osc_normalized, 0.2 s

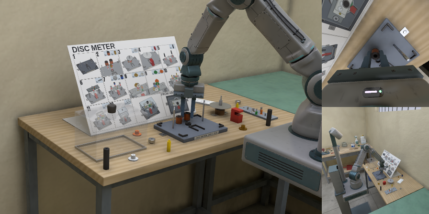R 517 135 46, 0 0 -100, -70 -72 0, 24. Base. Camera -737 1322 631, 73 -61 -31, -63 -78 5

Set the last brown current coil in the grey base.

[0.001, 0.002, -0.027, 0.000, 0.000, 0.000, 0.64, 0.000, 0.000, 0.000]
